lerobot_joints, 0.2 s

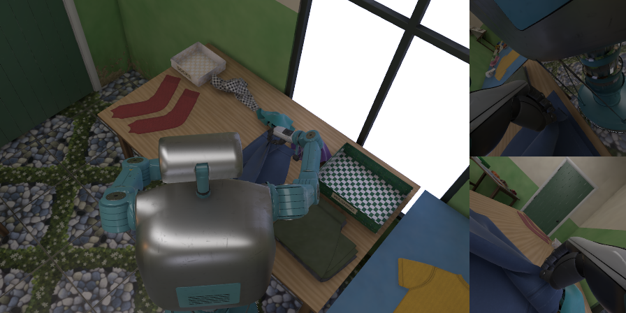R joints 34 23 4 53 79 -64 -82, 581 -310 70, 29 30 -91, 62 66 42, 0, tips 16 44 122, 20 57 125, 5 58 124. L joints 60 3 -89 98 74 -73 -46, 244 -91 96, 12 10 -99, 71 68 15, 0, tips 17 -44 123, 22 -57 125, 4 -52 123. Torso joints 362. Base. Camera -522 -8 1538, 57 -7 -82, -8 -100 3
{"right_j1.pos": 34.0, "right_j2.pos": 23.0, "right_j3.pos": 4.0, "right_j4.pos": 52.6, "right_j5.pos": 78.7, "right_j6.pos": -64.5, "right_j7.pos": -81.6, "right_grip.pos": 0, "right_thumb_x.pos": 15.8, "right_thumb_y.pos": 43.6, "right_thumb_z.pos": 122.0, "right_index_x.pos": 20.0, "right_index_y.pos": 57.4, "right_index_z.pos": 124.8, "right_middle_x.pos": 4.8, "right_middle_y.pos": 57.7, "right_middle_z.pos": 124.4, "left_j1.pos": 59.6, "left_j2.pos": 3.3, "left_j3.pos": -89.4, "left_j4.pos": 97.6, "left_j5.pos": 74.3, "left_j6.pos": -72.5, "left_j7.pos": -45.8, "left_grip.pos": 0, "left_thumb_x.pos": 17.2, "left_thumb_y.pos": -43.9, "left_thumb_z.pos": 122.7, "left_index_x.pos": 21.9, "left_index_y.pos": -57.4, "left_index_z.pos": 125.4, "left_middle_x.pos": 4.3, "left_middle_y.pos": -52.0, "left_middle_z.pos": 123.1, "t1.pos": 362.2, "forward.pos": 0.0, "left.pos": 0.0, "turn_left.pos": 0.0}

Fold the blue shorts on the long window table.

{"right_j1.pos": 34.9, "right_j2.pos": 23.5, "right_j3.pos": 1.3, "right_j4.pos": 56.7, "right_j5.pos": 74.5, "right_j6.pos": -64.3, "right_j7.pos": -73.9, "right_grip.pos": 0, "right_thumb_x.pos": 20.6, "right_thumb_y.pos": 74.0, "right_thumb_z.pos": 104.7, "right_index_x.pos": 19.8, "right_index_y.pos": 33.1, "right_index_z.pos": 112.7, "right_middle_x.pos": 4.6, "right_middle_y.pos": 47.5, "right_middle_z.pos": 118.8, "left_j1.pos": 61.7, "left_j2.pos": 6.0, "left_j3.pos": -86.0, "left_j4.pos": 99.8, "left_j5.pos": 79.0, "left_j6.pos": -74.6, "left_j7.pos": -47.2, "left_grip.pos": 0, "left_thumb_x.pos": 20.8, "left_thumb_y.pos": -76.4, "left_thumb_z.pos": 103.7, "left_index_x.pos": 19.1, "left_index_y.pos": -31.3, "left_index_z.pos": 112.2, "left_middle_x.pos": 5.2, "left_middle_y.pos": -44.5, "left_middle_z.pos": 119.4, "t1.pos": 362.2, "forward.pos": 0.1, "left.pos": 0.2, "turn_left.pos": 0.0}
